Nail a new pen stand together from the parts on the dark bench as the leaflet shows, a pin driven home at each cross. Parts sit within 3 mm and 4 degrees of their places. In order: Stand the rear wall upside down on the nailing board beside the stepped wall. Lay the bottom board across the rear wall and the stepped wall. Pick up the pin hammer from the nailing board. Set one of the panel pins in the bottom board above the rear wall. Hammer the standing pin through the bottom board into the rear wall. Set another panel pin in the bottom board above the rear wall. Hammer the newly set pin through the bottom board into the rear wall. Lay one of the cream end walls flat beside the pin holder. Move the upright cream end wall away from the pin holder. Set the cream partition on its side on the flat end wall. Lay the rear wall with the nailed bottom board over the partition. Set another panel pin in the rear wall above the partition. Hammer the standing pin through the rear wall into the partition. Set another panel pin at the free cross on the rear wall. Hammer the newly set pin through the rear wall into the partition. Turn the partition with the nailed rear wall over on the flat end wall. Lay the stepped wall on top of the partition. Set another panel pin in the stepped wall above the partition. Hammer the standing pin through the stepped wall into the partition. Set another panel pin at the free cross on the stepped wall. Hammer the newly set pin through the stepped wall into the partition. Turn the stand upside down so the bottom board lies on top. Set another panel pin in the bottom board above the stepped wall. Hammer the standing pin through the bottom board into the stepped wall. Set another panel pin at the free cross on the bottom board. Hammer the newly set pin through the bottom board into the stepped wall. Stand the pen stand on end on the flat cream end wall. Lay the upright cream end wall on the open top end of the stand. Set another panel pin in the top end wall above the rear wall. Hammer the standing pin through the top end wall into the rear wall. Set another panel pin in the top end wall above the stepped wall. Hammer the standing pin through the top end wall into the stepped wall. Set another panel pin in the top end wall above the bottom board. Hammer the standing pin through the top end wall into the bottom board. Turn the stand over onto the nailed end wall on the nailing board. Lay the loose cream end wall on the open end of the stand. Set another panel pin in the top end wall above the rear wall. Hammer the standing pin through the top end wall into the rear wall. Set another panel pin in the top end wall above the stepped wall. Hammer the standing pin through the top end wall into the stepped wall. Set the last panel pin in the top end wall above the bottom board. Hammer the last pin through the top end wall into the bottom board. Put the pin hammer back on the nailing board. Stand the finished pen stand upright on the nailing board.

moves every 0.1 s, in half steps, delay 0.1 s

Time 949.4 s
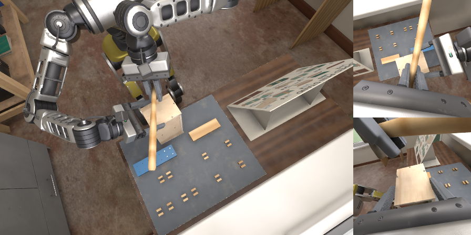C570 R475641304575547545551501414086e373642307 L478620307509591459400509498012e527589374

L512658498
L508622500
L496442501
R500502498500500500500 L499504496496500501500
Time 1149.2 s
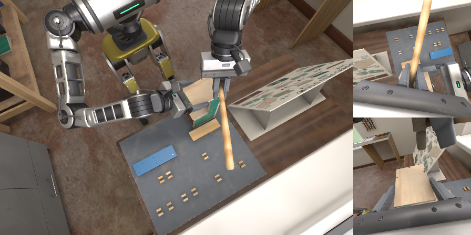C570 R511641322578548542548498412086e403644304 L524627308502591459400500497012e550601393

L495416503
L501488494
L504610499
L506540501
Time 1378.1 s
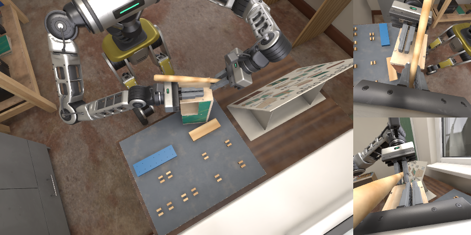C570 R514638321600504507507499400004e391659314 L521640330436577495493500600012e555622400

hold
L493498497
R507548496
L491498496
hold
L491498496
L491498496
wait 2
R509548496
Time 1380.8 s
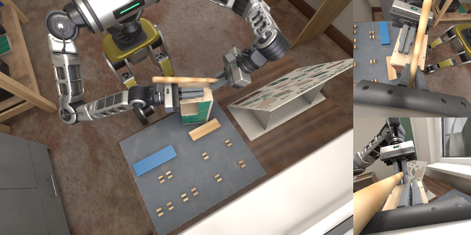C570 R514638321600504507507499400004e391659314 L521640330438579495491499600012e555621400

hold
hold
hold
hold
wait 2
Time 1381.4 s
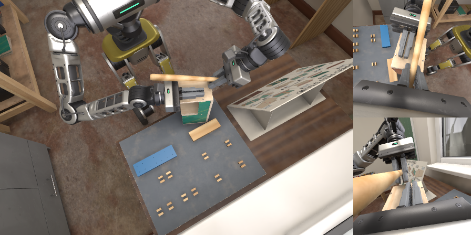C570 R514638322600504507507499400004e392659314 L519638329437577494492501600012e555620400

hold
L496504499
L500502498
R505548495 L504500499
L510498500
R503548495 L516496499
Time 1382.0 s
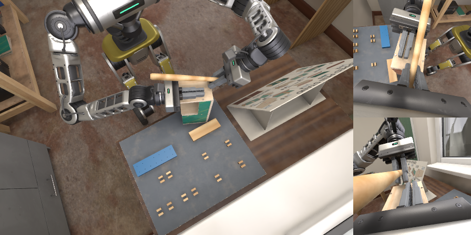C570 R515638322600504507507499400004e392659314 L519638329436577495492500600012e555621399

R501548496 L522496498
L524496499
R501548496 L524496499
L522498500
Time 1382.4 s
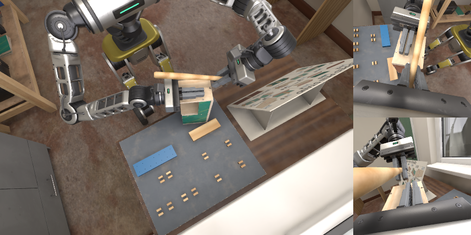C570 R515638321600504507507499400004e392659314 L523637330436577495493500600012e555620400

L514500497
hold
hold
hold
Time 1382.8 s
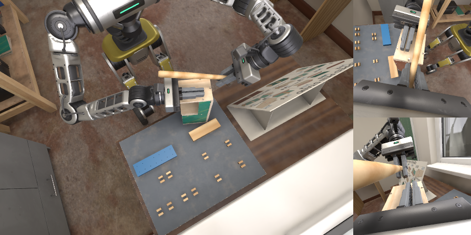C570 R514638321600504507507499400004e392659314 L526636330436577495493500600012e555619400

hold
L496492493501500514500
L489482488500500531500
L483476485499500545500
L480472484498500551500
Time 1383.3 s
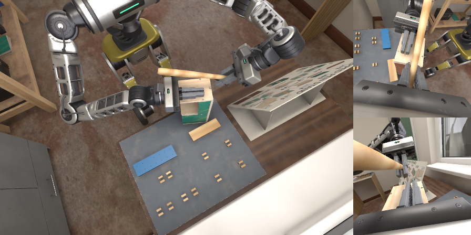C570 R514638321600504507507499400004e392659314 L524634329428570495493500600012e554620398

L479482486497500547500
L480498492497498537500
L483506495499498525500
L487506497500500512500
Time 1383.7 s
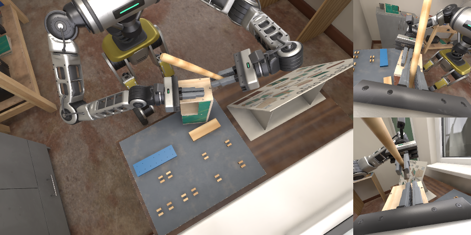C570 R514638321600504507507499400004e392659314 L519630327410542494493499600012e552627397

L491506496
L493506497500500502500
hold
hold
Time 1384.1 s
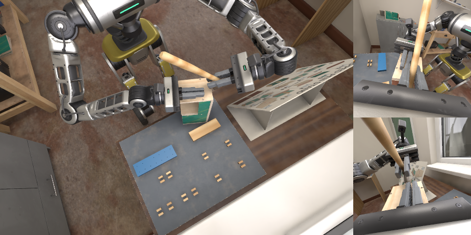C570 R514638321600504507507499400004e392659314 L517631327407537494493499600012e552630397

hold
L501502496
L499502494
hold
L499502496
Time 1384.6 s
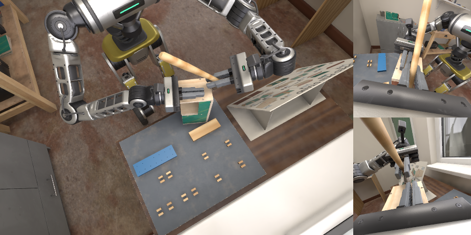C570 R514638321600504507507499400004e392659314 L516631326407537493493499600012e552630397

hold
hold
hold
L500502498
L497502496
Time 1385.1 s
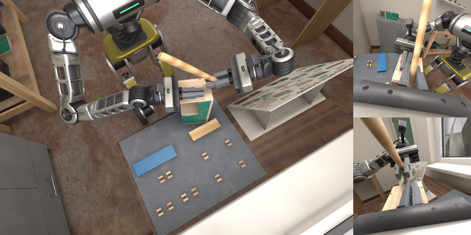C570 R514638321600504507507499400004e392659314 L516631326407537494493499600012e552630397

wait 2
L504500497
hold
L504498497
hold
L499500496
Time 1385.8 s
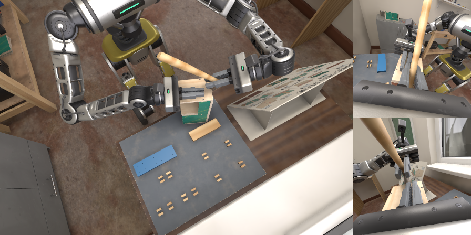C570 R514638321600504507507499400004e392659314 L515631326407537494493499600012e552630397

L499500496
hold
hold
L502502498
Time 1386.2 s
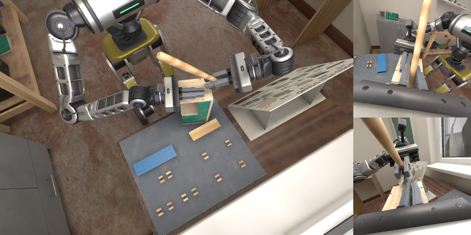C570 R514638321600504507507499400004e392659314 L515631326407537494493499600012e551630397

R503548495 L499502496e503494504
L497502496
hold
hold
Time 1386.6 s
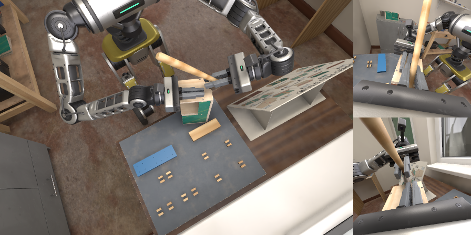C570 R514638321600504507507499400004e392659314 L515631326408537493492499600012e552629398

hold
L497500496
R505548497 L495500497
hold
L493498497
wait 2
L493498497
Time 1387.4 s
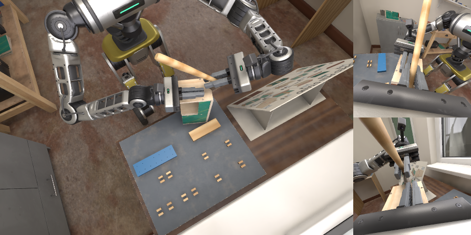C570 R514638321600504507507499400004e392659314 L514631326408538493492499600012e552629398

R507548496 L491496498
hold
L489494496499502504500
hold
hold
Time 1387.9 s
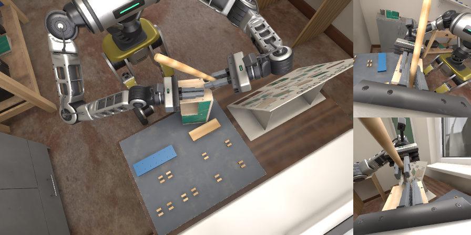C570 R514638321600504507507499400004e392659314 L514631326408539493492499600012e552629398

hold
hold
R509548496 L489492496
L487492497
L487490497
hold
hold
L487490497
hold
L485488497
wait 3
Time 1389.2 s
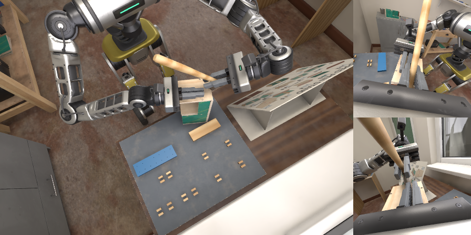C570 R514638321600504507507499400004e391659314 L514631326408540493492498600012e552629398

L485486497
hold
R512548498 L483486497
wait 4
L483486497
hold
hold
L483484497
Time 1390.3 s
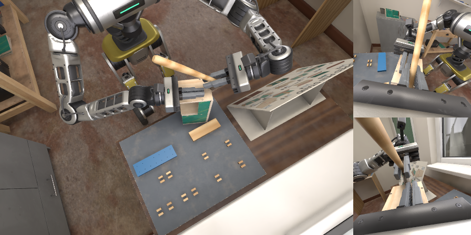C570 R515638321600504507508499400004e392659314 L514631326409540493492498600013e552629398

hold
hold
hold
L483484497
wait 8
L483484497
hold
hold
L481484498
hold
hold
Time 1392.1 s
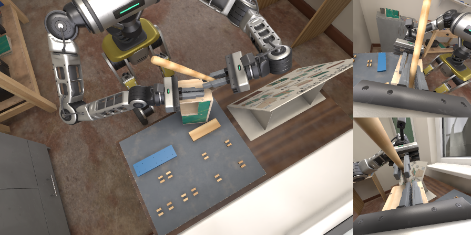C570 R514638321600504508508499400004e391659314 L513630326409540493492498600013e552629398

hold
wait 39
L485486497498502509500
L485486497496502511500
L487486498
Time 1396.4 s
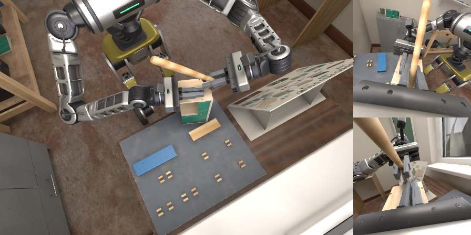C570 R514638321600504508508499400004e391659314 L513630326408540493492498600013e552629398

hold
L487488497
L487488497498502509500
hold
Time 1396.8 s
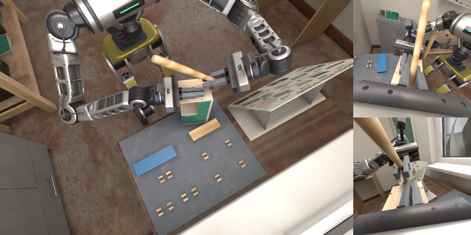C570 R514638321600504508508499400004e392659314 L513630326408538493492499600013e552629398

L487488497498502509500
hold
L487488497498502509500
hold
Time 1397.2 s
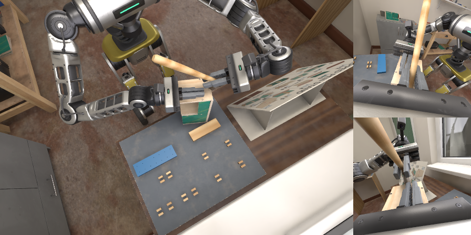C570 R515638321600504508508499400004e392659314 L513630326408537493492499600013e552629398

L487488498498500509500
hold
L487488497498502509500
hold
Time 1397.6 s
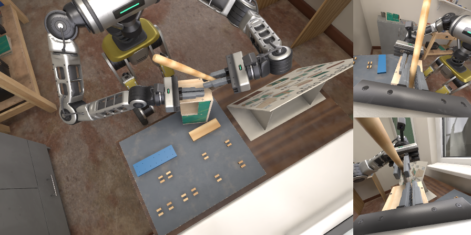C570 R515638322600504508508499400004e392659314 L513630326407537492491499600013e552630398

L487488497498502509500
L487488498498502511500
hold
hold
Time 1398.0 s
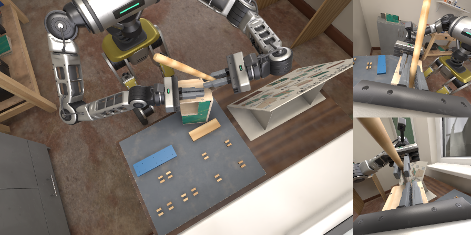C570 R515638321600504508508499400004e392659314 L514630326407535493492499600013e552630398

L485488497
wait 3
R509548496
L487488497
hold
L487488498498502509500
L487486498
hold
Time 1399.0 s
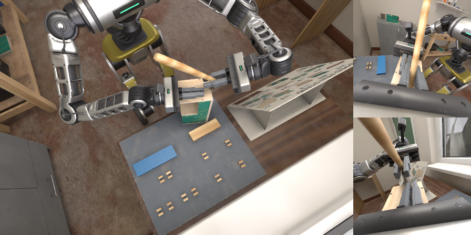C570 R514638321600504508508499400004e391659314 L514630326406534493492499600013e552630398

hold
hold
L489486498
L489486498498502509500
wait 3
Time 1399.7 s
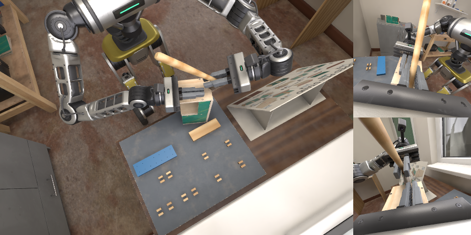C570 R515638321600504508508499400004e392659314 L514630326406533493492499600013e552631398

L487486497500502508500
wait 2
L487486498
hold
L489486498498502509500
hold
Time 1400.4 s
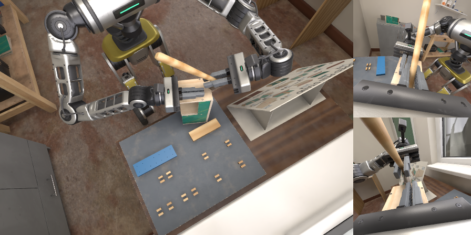C570 R514638321600504508508499400004e391659314 L514630326406533493492499600013e552631398

hold
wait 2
L487486498498500509500
hold
hold
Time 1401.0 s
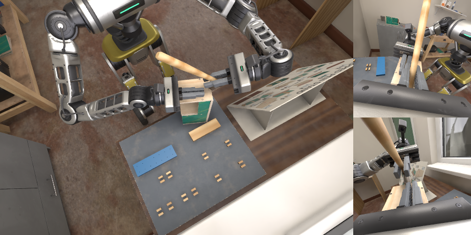C570 R514638321600504508508499400004e392659314 L514630326405531492492499600013e552631398

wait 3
L487486498498502509500
hold
hold
L487486497
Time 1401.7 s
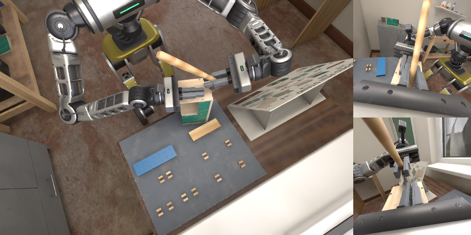C570 R514638321600504508508499400004e391659314 L514630326405531492491499600013e552631398

hold
L487486498498502509500
hold
hold
L487486497
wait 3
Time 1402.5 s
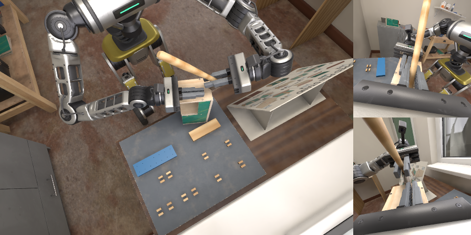C570 R514638321600504508508499400004e391659314 L514629326405530492491499600013e552632398

hold
hold
hold
hold
hold
L487486498498502509500
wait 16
L487486497498502509500
hold
hold
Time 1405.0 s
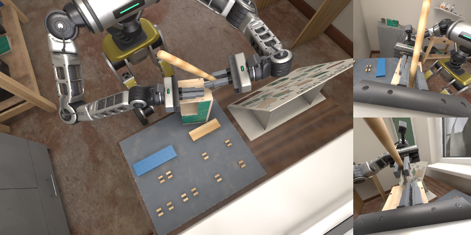C570 R514638321600504508508499400004e391659314 L514629326405529492492499600013e552632398

hold
hold
hold
hold
hold
hold
hold
hold
L487486498498502509500
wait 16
L485486497498502509500
hold
hold
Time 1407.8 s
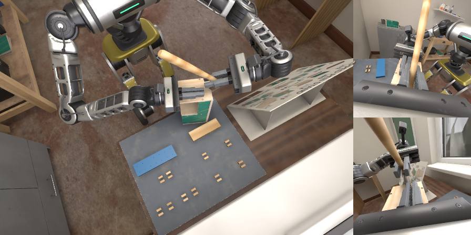C570 R514638321600504508508499400004e391659314 L514629326404528492491499600013e552632398

R509548496
L487486498
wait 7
R507548496 L489486498
hold
hold
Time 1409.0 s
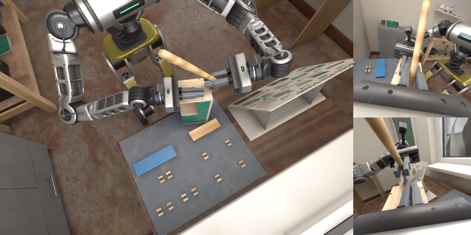C570 R514638322600504508508499400004e391659314 L514629326404527492492499600013e551632398

hold
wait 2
L489486498500502508500
L487490497500502508500
hold
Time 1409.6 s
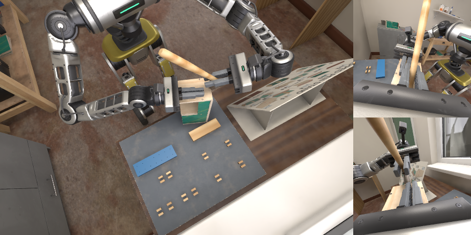C570 R514638322600504508508499400004e391659314 L514629326404527492492499600013e551632398

L487490498
hold
hold
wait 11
R507548494
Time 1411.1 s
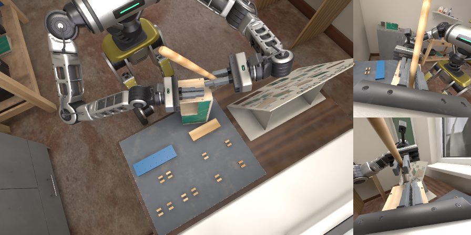C570 R515638322600504508508499400004e392659314 L513627326403525493492500600013e551632398

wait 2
L495504497501500504500
hold
L495504497501502504500
hold
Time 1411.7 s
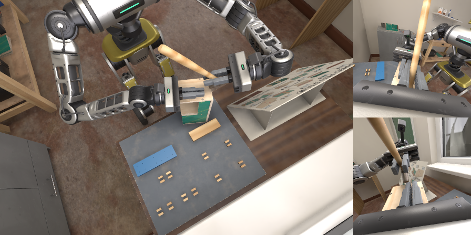C570 R515638322600504508508499400004e392659314 L513627326403524492492500600013e551632398

hold
hold
hold
L495504497501500504500
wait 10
L495506495501502504500
hold
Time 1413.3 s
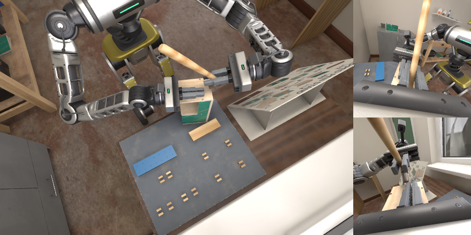C570 R515638322600504508508499400004e392659314 L513627326403524492492500600013e551632398

hold
hold
R505548495 L499502496500500502500
R503548495 L505500497500500500500
R501548496 L514500497501500494500
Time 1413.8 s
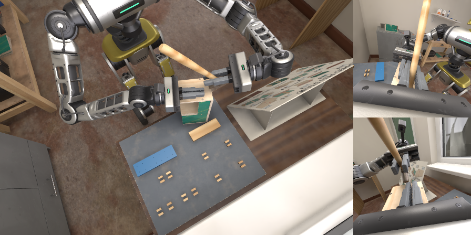C570 R515638322600504508508499400004e392659314 L513627326403523493492500600013e551632398

L520504498501500485500
R499548494 L514512497501500485500
L504518497502500487500
L497518496502500489500
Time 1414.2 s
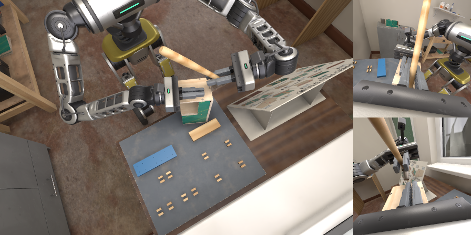C570 R515638322600504508508499400004e392659314 L516627326405531493492500600013e552630397

L495514497502500489500
L495510497
L495504497
L495502497
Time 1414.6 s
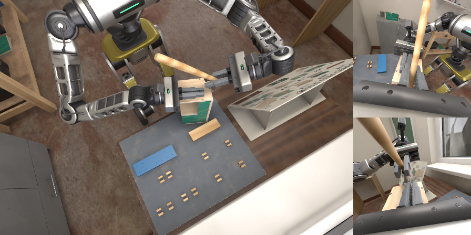C570 R514638322600504508508499400004e392659314 L515630326407537493493499600013e552629398

L497500496
L499502496
hold
hold
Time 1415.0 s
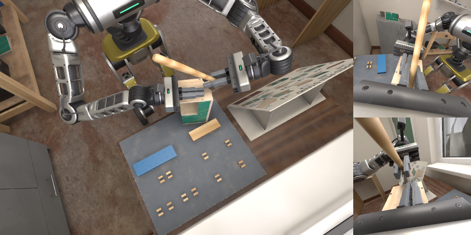C570 R514638322600504507508499400004e392659314 L514630326407537493492499600013e552630398

hold
hold
R501548496
R503548495 L500500498
L498500498
hold
L497500496
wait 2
L496500499
L493498497
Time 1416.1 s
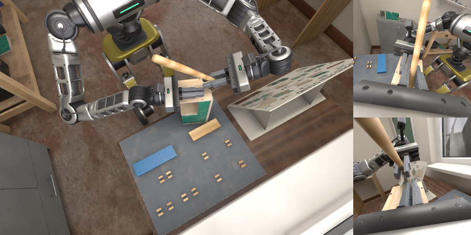C570 R514638322600504507507499400004e392659314 L513630326408538493492499600013e552629398

R505548495 L493498497
L491498498
hold
hold
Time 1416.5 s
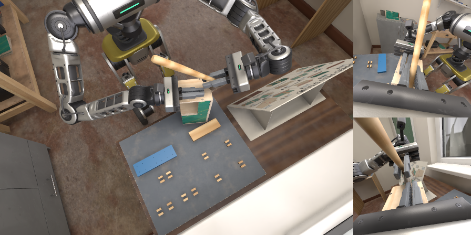C570 R514638322600504508508499400004e392659314 L513630326408539493492499600013e552629398

L491496498
L489496498
L489494498
R507548494 L489494498
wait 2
L487492498
hold
L485490499
hold
R509548494
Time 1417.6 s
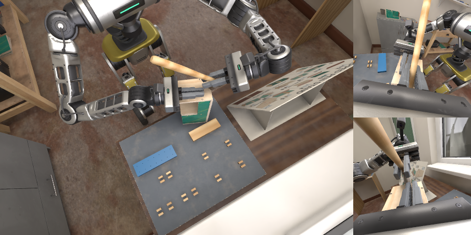C570 R514638322600503508508499400004e391659314 L513630326409540493492499600013e552629398

hold
hold
hold
hold
L485488497
hold
hold
hold
L485486499
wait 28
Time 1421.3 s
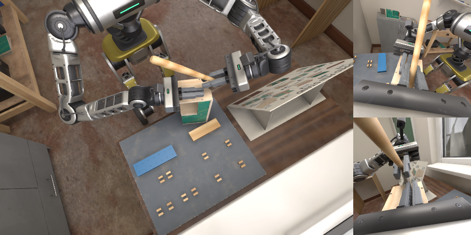C570 R514638322600504508508499400004e391659314 L513630326409540493492499600013e552629398

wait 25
L487486498
hold
hold
hold
L485486497
hold
hold
L485484499498502509500
hold
hold
hold
hold
hold
hold
hold
hold
hold
hold
hold
hold
hold
hold
L485486497498502509500
hold
R511548496
hold
